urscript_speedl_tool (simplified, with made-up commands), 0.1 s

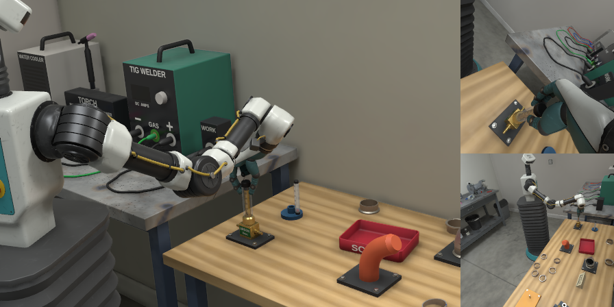R -16 763 1812, 1 100 0, -87 1 49, 17, tips 18 30 124, 23 61 125, 6 62 125, -10 43 56, -22 42 51. Base. Camera 916, -3 34 94, 100 8 0

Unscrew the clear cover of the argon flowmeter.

speedl(in_tool([0.000, 0.000, 0.000, -0.02, 0.00, -0.96]), a=5)
rq_move(249)
set_thumb([0.000, 0.000, 0.000])
set_index([0.000, 0.000, 0.000])
set_middle([0.000, 0.000, 0.000])
set_ring([0.000, 0.000, 0.000])
set_little([0.000, 0.000, 0.000])
set_base([0.000, 0.000, 0.00])
